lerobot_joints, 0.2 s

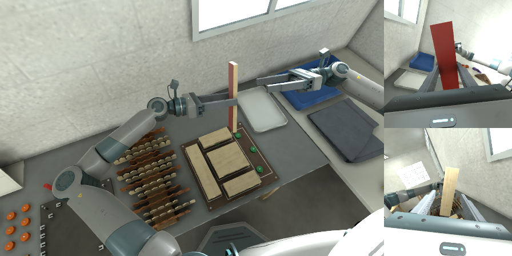R joints 73 53 -68 102 -20 45 -45, 599 -89 351, -1 100 -2, 86 0 -50, 80. L joints 70 51 -70 110 149 -32 142, 585 34 317, 7 -100 -6, -86 -9 50, 58. Torso joints 722. Base. Camera 134 222 880, 53 -5 -85, -14 -99 -3
{"right_j1.pos": 72.8, "right_j2.pos": 53.2, "right_j3.pos": -67.9, "right_j4.pos": 102.0, "right_j5.pos": -20.2, "right_j6.pos": 45.4, "right_j7.pos": -44.7, "right_grip.pos": 63, "left_j1.pos": 70.5, "left_j2.pos": 50.8, "left_j3.pos": -69.7, "left_j4.pos": 110.3, "left_j5.pos": 148.9, "left_j6.pos": -31.7, "left_j7.pos": 142.3, "left_grip.pos": 45, "t1.pos": 722.0, "forward.pos": 0.0, "left.pos": 0.0, "turn_left.pos": 0.0}

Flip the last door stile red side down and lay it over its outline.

{"right_j1.pos": 73.6, "right_j2.pos": 49.4, "right_j3.pos": -68.7, "right_j4.pos": 102.2, "right_j5.pos": -21.5, "right_j6.pos": 41.4, "right_j7.pos": -43.4, "right_grip.pos": 63, "left_j1.pos": 71.0, "left_j2.pos": 48.5, "left_j3.pos": -70.7, "left_j4.pos": 111.0, "left_j5.pos": 147.8, "left_j6.pos": -28.7, "left_j7.pos": 143.5, "left_grip.pos": 35, "t1.pos": 722.1, "forward.pos": 0.1, "left.pos": 0.1, "turn_left.pos": 0.0}
